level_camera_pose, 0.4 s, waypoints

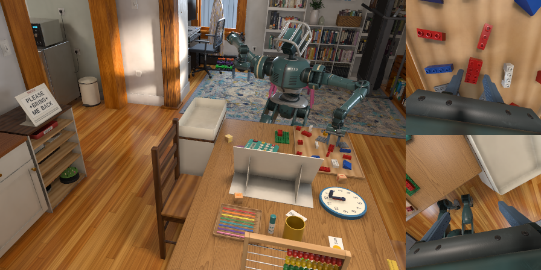R 288 714 2110, 0 100 0, -85 0 53, 110. L 841 978 1632, 0 100 0, -87 0 49, 45. Base. Camera 1768, 1 49 87, 100 -1 0
R572678778500600500415500553110 L710745658500600500413500549045 B500500500

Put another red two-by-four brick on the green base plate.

R572678777 L710751658500600500413500549045
